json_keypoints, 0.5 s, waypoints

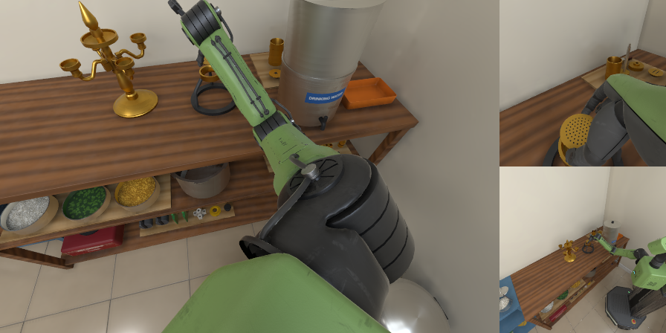R 606 -480 160, 56 1 -83, -2 -100 -2, 35, tips 15 12 124, 15 80 125, 6 44 64, -11 42 58. Base. Camera 95 -56 508, 35 -44 -83, -78 -63 0
{"arm": {"points": [538.2, -480.4, 259.3, 606.3, -452.2, 160.7, 605.0, -507.4, 159.4], "thumb": [14.9, 11.9, 124.1], "index": [15.1, 79.8, 125.1], "middle": [6.1, 44.5, 64.1], "ring": [-10.5, 42.1, 57.8]}, "base": [0.0, 0.0, 0.000]}

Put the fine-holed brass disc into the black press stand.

{"arm": {"points": [541.2, -481.3, 230.0, 608.7, -459.8, 131.1, 607.6, -499.6, 129.8], "thumb": [15.8, 19.5, 123.4], "index": [15.7, 72.6, 124.4], "ring": [-10.6, 42.1, 57.8]}, "base": [0.1, 0.0, 0.000]}
